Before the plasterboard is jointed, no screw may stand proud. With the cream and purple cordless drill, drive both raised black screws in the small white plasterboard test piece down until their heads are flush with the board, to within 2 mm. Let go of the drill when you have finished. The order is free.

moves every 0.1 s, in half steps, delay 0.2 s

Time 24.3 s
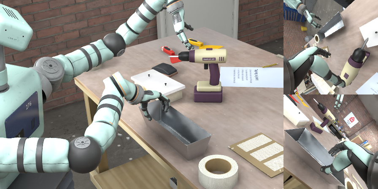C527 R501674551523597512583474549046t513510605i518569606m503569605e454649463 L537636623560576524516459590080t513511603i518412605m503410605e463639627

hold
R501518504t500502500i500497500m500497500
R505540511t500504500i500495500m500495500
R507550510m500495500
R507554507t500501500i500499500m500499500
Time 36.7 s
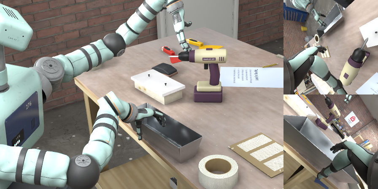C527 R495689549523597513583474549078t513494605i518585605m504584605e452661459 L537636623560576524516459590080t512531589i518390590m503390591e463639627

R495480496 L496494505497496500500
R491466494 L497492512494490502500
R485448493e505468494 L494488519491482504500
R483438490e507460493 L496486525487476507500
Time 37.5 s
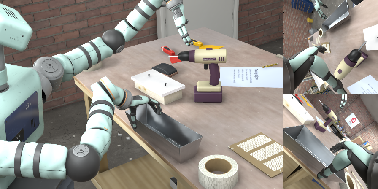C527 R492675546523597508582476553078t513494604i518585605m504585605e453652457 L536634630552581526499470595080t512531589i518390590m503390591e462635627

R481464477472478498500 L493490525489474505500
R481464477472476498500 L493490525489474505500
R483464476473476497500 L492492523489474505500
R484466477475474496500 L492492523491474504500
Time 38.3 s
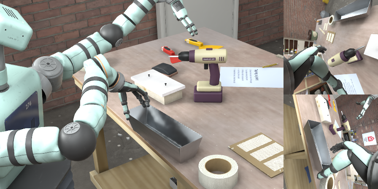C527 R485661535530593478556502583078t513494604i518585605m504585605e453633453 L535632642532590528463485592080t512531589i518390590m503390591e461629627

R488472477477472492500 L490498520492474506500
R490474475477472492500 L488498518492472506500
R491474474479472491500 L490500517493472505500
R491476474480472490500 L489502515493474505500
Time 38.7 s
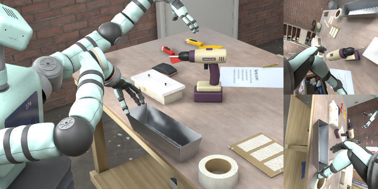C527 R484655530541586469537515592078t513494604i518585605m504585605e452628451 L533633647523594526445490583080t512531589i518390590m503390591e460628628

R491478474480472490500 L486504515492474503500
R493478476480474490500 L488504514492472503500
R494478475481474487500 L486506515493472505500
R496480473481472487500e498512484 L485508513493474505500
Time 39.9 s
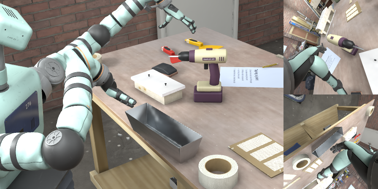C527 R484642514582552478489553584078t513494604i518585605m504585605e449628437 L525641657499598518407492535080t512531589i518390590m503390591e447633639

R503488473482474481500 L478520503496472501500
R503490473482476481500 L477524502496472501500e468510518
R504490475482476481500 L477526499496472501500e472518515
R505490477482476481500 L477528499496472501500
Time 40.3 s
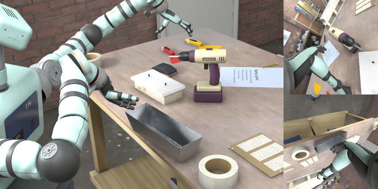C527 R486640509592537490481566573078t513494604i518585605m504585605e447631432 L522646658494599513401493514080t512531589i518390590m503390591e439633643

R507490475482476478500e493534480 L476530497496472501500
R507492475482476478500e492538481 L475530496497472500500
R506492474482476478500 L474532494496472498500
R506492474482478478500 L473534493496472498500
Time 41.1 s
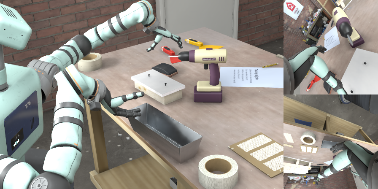C527 R490636499598508520484589544078t513494604i518585605m504585605e442644421 L512662656493600504405495470080t512531589i518390590m503390591e426646649

R510494476481480477500 L467542484495474493500
R511494477483480476500e485540486 L468542483498474494500
R509496481486484480500e489536491 L475534486498480494500
R505498487491492487500 L483522490498486497500
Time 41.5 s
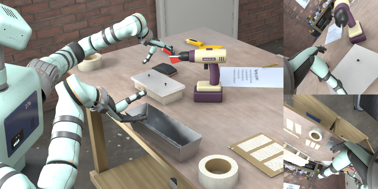C527 R493635495593494535495596528078t513494604i518585605m504585605e438651416 L505672653498600501413499451080t512531589i518390590m503390591e418654651

R503496493495496493500 L489510495499492498500
hold
hold
hold
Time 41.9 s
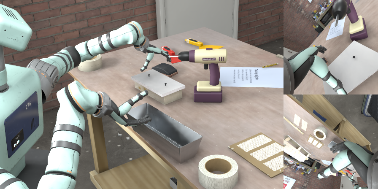C527 R495635493590489542502598522078t513494604i518585605m504585605e437656415 L502677652501600500418500443080t512531589i518390590m503390591e414658651

R496498498 L498496497
hold
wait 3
L497520500
R496498498 L497544500
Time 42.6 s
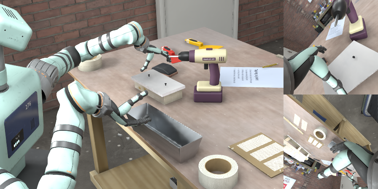C527 R494635493590489542501597522078t513494604i518585605m504585605e436656415 L502677652500600500418500443080t512531589i518390590m503390591e414658651

L497550500
L496548498
L496540498
L497530500
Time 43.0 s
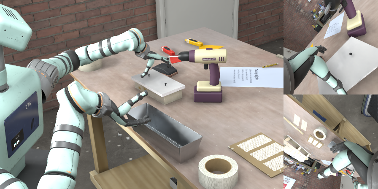C527 R494635493590489542501597522078t513494604i518585605m504585605e436656414 L502685652500600500418500443080t512531589i518390590m503390591e412663650

L497522500
L499514498
hold
L497498500
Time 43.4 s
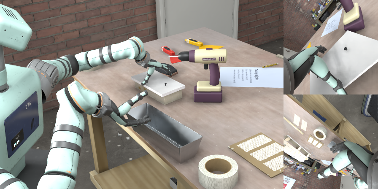C527 R494635493590489542501597522078t513494604i518585605m504585605e436656414 L502693652501600500418500443080t512531589i518390590m503390591e411667649

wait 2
Lt501497502i500504503m500503502
Lt501495504i500506505m500505504
hold
Lt500498502i500506504m500504504
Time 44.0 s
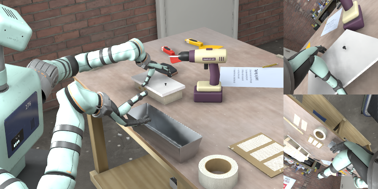C527 R494635493590489542501597522078t513494604i518585605m504585605e436656414 L502694652500600500418500443080t512531590i518390590m503390591e411668649

Lt500502498i500501500m500504504
Lt500501499i500503502m501500500
Lt500496502i500505503m500501499
L496496498t500494504i500507504m500502500
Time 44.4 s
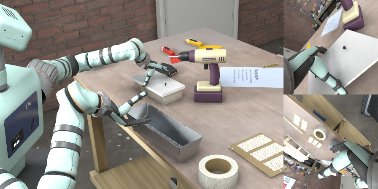C527 R494635493590489542501597522078t513494604i518585605m504585605e436656414 L502694652501600500418500443080t513529591i518395594m503395596e411668649

Li500506503
Lt500497502i500505503
hold
L496498498
L494498492
L493498483
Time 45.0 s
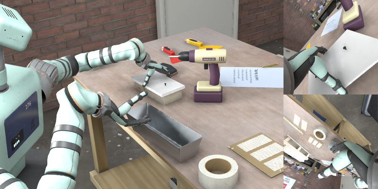C527 R494635493590489542501597522078t513494604i518585605m504585605e436656414 L502694652500600499418500443080t513528592i518396595m503396596e411667649

L489498461
L486498436i500507504e504500499
L493498424m501503501e516496498
L503498424e529486499
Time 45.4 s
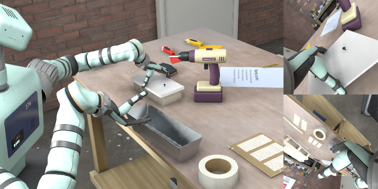C527 R494635493590489542501597522078t513494604i518585605m504585605e436656414 L501694648500600500418500443080t512527592i517395594m503395595e410667649

L510498424t502499501i501505503m501502501e536482499
L515498425
L519498427
L522498428
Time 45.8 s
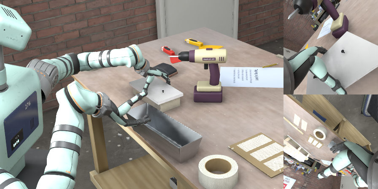C527 R494635493590489542502597522078t513494604i518585605m504585605e436656414 L502694632500600500418500442080t511528592i516396595m503396596e415664649

L524498431t503497502m499501500
L526498433e559496480
L527496434
L529498435
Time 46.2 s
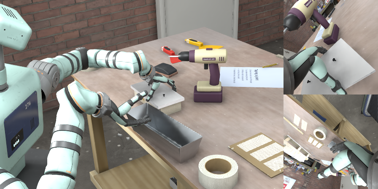C527 R494635493590489542502597522078t513494604i518585605m504585605e436656414 L507694617500600500418500443080t511529591i517397596m503396596e428658648

L531498433499500498500
L531498433
L532498435
L533496437t500496503i501505502m501502501
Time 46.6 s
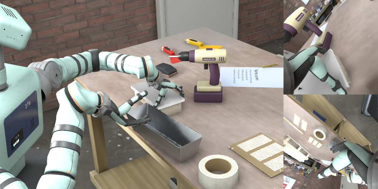C527 R494635493590489542502597522078t513494604i518585605m504585605e436656414 L515694603500600500418500443080t512528592i517397596m502395595e441660641

L532496438t499496503m501502501
L533496440t499495503i500503501m501502501
L533496440t500499501i500501502m500503503
L535496438t500499501m500503503
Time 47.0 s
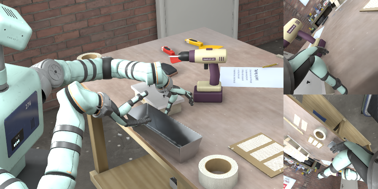C527 R494635493590489542501597522078t513494604i518585605m504585605e436656415 L524694587500600500418500443080t513523595i518403598m503398596e457666628

L536496440i500501502m500503503
L530496449t500499501i500505503m500504503
L513496473t500497502i500507504m500505503
Lt500496502i500507503m500505503
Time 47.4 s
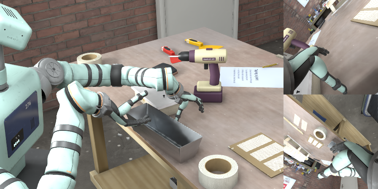C527 R494635493590489542501597522078t513494604i518585605m504585605e436656415 L531694576500600500418500443080t513521597i518403600m503400599e464668618

Lt500496502i500507503m500505503
L497496500500500500500t500496502i500505502m500505503
Lt500497502m500505502
Lt500497502i500503501m500505502
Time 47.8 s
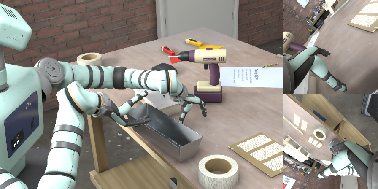C527 R494635493590489542502597522078t513494604i518585605m504585605e436656414 L533694572500600500418500443080t513518599i518411604m503406603e466668615

Lt500497502i500505500m500505501
Lt500495502i500504500m500505500
Lt500495502i500504500m500505500
Lt500495502i500504500m500505500
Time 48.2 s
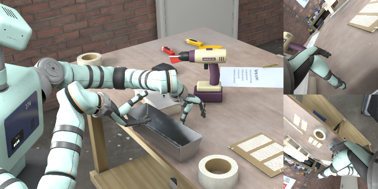C527 R494635492590489542501597522078t513494604i518585605m504585605e436656414 L534694572500600500418500443080t513514601i517416606m503412605e467668615

Li500505500m500505500
Lt500493501m500505500
Lt500492501i500504500m500505500
Li500504500m500505500
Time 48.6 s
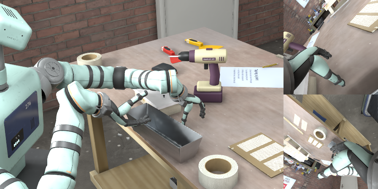C527 R494635493590489542502597522078t513494604i518585605m504585605e436656414 L533694572500600500418500443077t513509604i517421606m503418605e467668615

Lt500495500i500504500m500505500
Lt500496500i500504500m500505500
Lt500496500i500504500m500505500
Lt500496500i500505500m500505500
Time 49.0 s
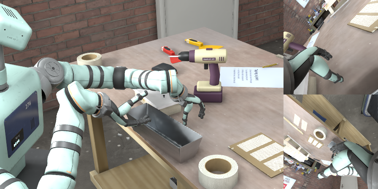C527 R494635493590489542501597522078t513494604i518585605m504585605e436656414 L533694572500600500418500443063t513501605i517426605m504424605e467668615

Lt500496500i500504500m500505500
Lt500496500i500505500m500505500
Lt500496500i500505500m500505500
Lt500496500i500505500m500505500
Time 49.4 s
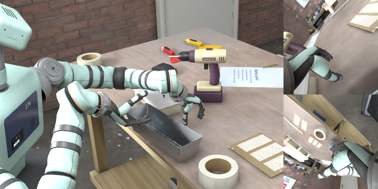C527 R494635493590489542501597522078t513494604i518585605m504585605e436656415 L533694572500600500418500443053t513496605i517431605m504430605e467668615

Lt500496500i500505500m500505500
Lt500496500i500505500m500505500
L495492503t500501500i500492500m500493500
L488480514t500507500i501485500m500486500
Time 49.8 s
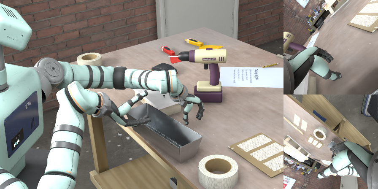C527 R494635493590489542501597522078t513494604i518585605m504585605e436656415 L533694572500600500418500443043t513492605i517437605m504436605e467668615

L477468526t500513500i500480500m500481500
L462456547500502500500t500512500i500485500m500486500
L449448566
L440452575500502500500
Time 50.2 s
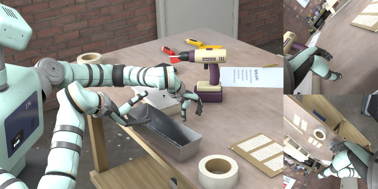C527 R494635492590489542501597522078t513494604i518585605m504585605e436656415 L531691575500600500418500443059t513496605i518425606m504425606e465666619

L437462580
L436476583501502502500e421462569
L437484584e412470563
L439490583501502502500e410478552
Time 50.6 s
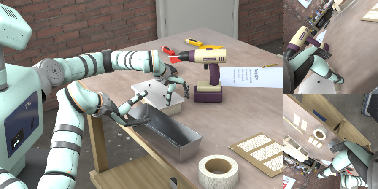C527 R494635493590489542502597522078t513494604i518585605m504585605e436656414 L519682592501600499417501444075t513504605i517416606m504417606e452656635

L441492582501504502500e410508540
L441492586e412540528
L442496591e417560518
L446498593501502502500
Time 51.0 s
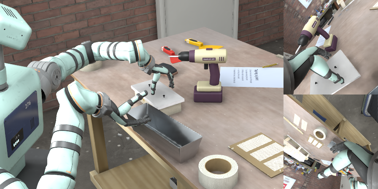C527 R494635493590489542502597522078t513494604i518585605m504585605e436656414 L506680610501600499416500446075t513504605i517416606m504417606e431653647

L447498594
L448500596
L454504597503500500500e448554486
L463508600e464552481
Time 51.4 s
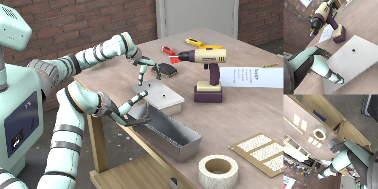C527 R494635493590489542501597522078t513494604i518585605m504585605e436656415 L494679630501600499415500448075t513504605i517416606m504417606e413667649

L473514596501502502500e477542482
L482516574e490530485
L490514549
L493508525
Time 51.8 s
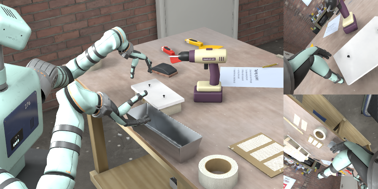C527 R494635493590489542502597522078t513494604i518585605m504585605e436656414 L486682652501600499414500449075t513504605i517416606m504417606e404678645

hold
L497496500
hold
hold
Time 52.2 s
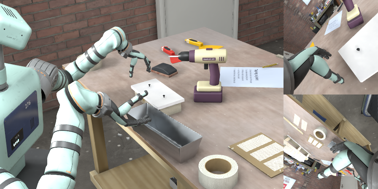C527 R494635493590489542501597522078t513494604i518585605m504585605e436656414 L485684658500600499414500449075t513504605i517416606m504417606e403681644

hold
L499498498
hold
L499496498
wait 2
L497514500
L498534497
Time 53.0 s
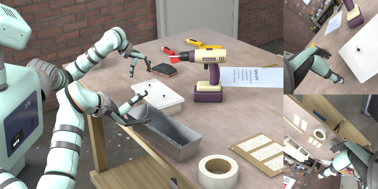C527 R494635493590489542501597522078t513494604i518585605m504585605e436656414 L485684658500600500414500449075t513504605i517416606m504417606e404681644

L500542493
L503540488
L506526484
L506510481e510514490
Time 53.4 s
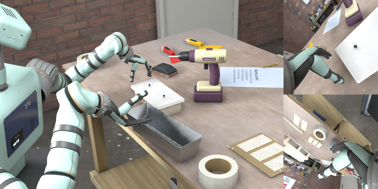C527 R494635493590489542501597522078t513494604i518585605m504585605e436656414 L485691658500600500414500449075t513504605i517416606m504417606e402685641

L508502480
L508498480
L509496471
L515496460500498500500
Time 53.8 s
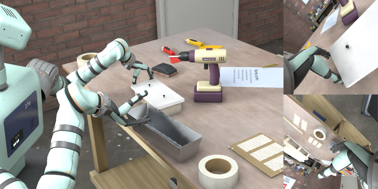C527 R494635493590489542501597522078t513494604i518585605m504585605e436656414 L488695654500600500414500449075t513504605i517416606m504417606e404688639

L519494454
L519496454500498500500i502501499
L517496456
L517496456500498500500t503501500
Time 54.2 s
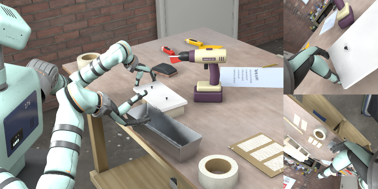C527 R494635493590489542502597522078t513494604i518585605m504585605e436656414 L491695647500600500415500448075t511504605i517416606m504417606e407688640

L517496458
L517496458500498497500t504501500i502499500e527502496
L514496465e525502494
L509496474i501499500e519498496
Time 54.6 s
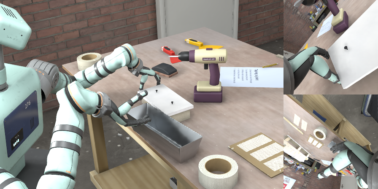C527 R494635493590489542502597522078t513494604i518585605m504585605e436656414 L495695638499600500416499446074t511504605i518418605m504417606e412686640

L504496485500500500500t504501500i501499500e510498497
hold
Li500499500
Lt503500499
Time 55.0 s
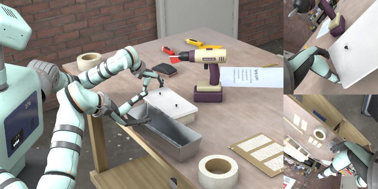C527 R494635493590489542501597522078t513494604i518585605m504585605e436656414 L498695633500600500416500446075t513505605i519417605m504417606e415686639

Lt502500499
Li499500500
Lt500501500
L500494490
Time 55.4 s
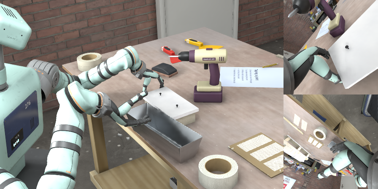C527 R494635493590489542501597522078t513494604i518585605m504585605e436656414 L498695633500600500416500446075t515504604i519416605m504417606e415686639

L506494481500498500500t499500501
L513496466500496500500
L517496456500496500500i501501501
L521496450500496500500
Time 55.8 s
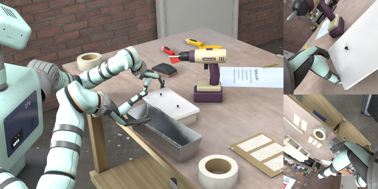C527 R494635493590489542502597522078t513494604i518585605m504585605e436656415 L499695630500600500416500445076t512506604i517416605m504417606e417686639

L523496449
L523496449500498500500t503498500
L521498450500496500500e544500483
L521498450499496498500i501501500
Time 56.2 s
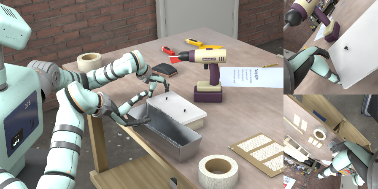C527 R494635493590489542501597522078t513494604i518585605m504585605e436656414 L504695620500600500418500443076t511505604i517416606m504417606e424684639

L524496451499496498500t504499500
L524496451500496500500i501501500
L524496451
L524496451
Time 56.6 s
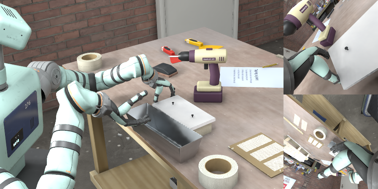C527 R494635493590489542502597522078t513494604i518585605m504585605e436656414 L510695610500600500420500441074t511504604i518418606m504417606e434683635

L525496455500498500500t504501501
L519496464
L510498476i500499500
L503498488t504499500
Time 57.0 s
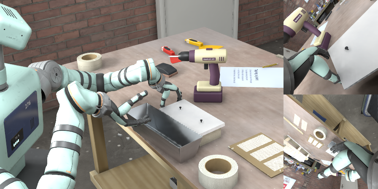C527 R494635493590489542501597522078t513494604i518585605m504585605e436656414 L515695600499600500420500440074t512505605i518418606m504417606e444681630

hold
Lt502496501i500503500m500501500
Lt500491502i500507501m500503500
L497494500t500489502i500508501m500504500
